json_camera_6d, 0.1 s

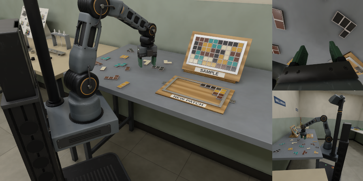R 60 -151 1151, 2 86 51, 96 -16 24, 66. Base. Camera 500, -1 -87 -50
{"arm": {"position": [0.060, -0.151, 1.151], "rotation": [-0.290, -0.480, 0.828, 0.957, -0.160, 0.242], "gripper": 0.066}, "base": [0.000, 0.000, 0.000]}

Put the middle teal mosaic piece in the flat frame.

{"arm": {"position": [0.013, -0.172, 1.188], "rotation": [-0.422, -0.461, 0.781, 0.907, -0.220, 0.360], "gripper": 0.066}, "base": [0.000, 0.000, 0.000]}
